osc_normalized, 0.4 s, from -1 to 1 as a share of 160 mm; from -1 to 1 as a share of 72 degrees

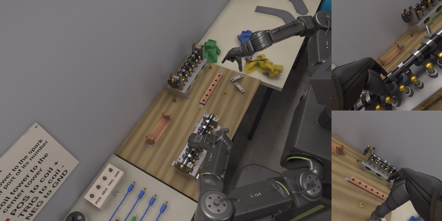R 446 -280 225, 2 10 -100, 98 -20 0, 60, tips 13 -10 103, 13 88 104, 6 36 62, -8 34 55, -18 32 50. L 456 134 121, 9 -2 -100, -99 9 -9, 8, tips 13 -27 104, 13 -56 105, 6 -38 53, -9 -36 47, -18 -35 43. Base. Camera 275 560 1108, 33 -45 -83, -88 -46 -10

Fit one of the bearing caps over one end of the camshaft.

[-0.201, -0.210, -0.488, 0.119, -0.046, -0.163, -0.50, 0.000, 0.000, 0.000, 0.000, 0.000, 0.000, 0.000, 0.000, 0.000, 0.000, 0.000, 0.000, 0.000, 0.000, 0.000, -0.006, -0.001, 0.164, 0.000, 0.000, 0.000, 0.48, -0.001, 0.064, 0.000, -0.001, -0.045, 0.002, 0.000, 0.003, 0.028, 0.001, 0.015, 0.035, -0.003, 0.004, 0.018, 0.000, 0.000, 0.000]
